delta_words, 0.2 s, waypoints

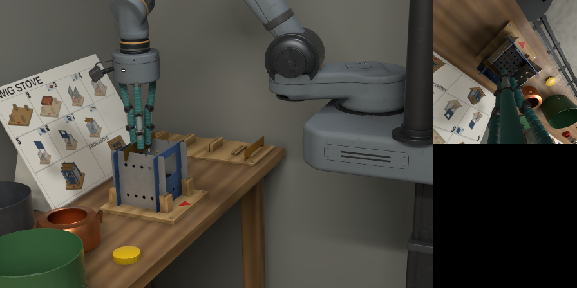R -183 497 1501, -1 100 0, 90 1 -43, 20. Base. Camera 638, -1 32 95, 100 3 0

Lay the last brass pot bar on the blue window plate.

R right 2 up 23 away 2 tipaway 0
